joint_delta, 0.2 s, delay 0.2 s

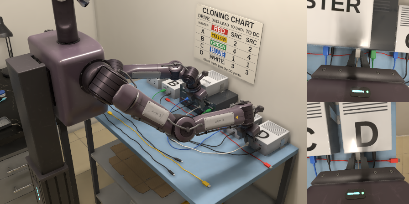R joints 44 23 -11 45 -51 -56 46, 679 -351 40, 34 0 -94, 0 -100 0, 15. L joints 51 -9 -38 44 -29 -68 64, 676 -42 84, 40 0 -91, -1 -100 -1, 15. Torso joints 792. Base. Camera -397 -1091 995, 51 69 -52, 80 -60 -1

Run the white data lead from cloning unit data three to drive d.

R470509511549489502520510 L478515491548502490513515 B501500500
